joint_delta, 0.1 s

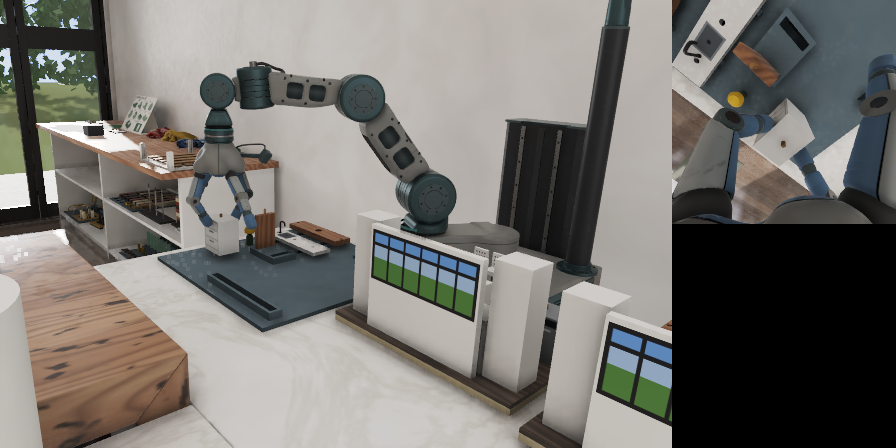R joints 31 -1 30 65 -1 84 -29, 596 -309 92, 0 0 -100, 100 -1 0, 43, tips 0 -31 157, 122 0 139, 0 31 157, -121 0 140. Torso joints 595. Base. Camera 1131 688 404, -63 -73 -28, -76 65 3

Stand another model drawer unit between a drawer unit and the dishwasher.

R497495486442517572491485t500509497i500500500m500484493r500500500 B500500500
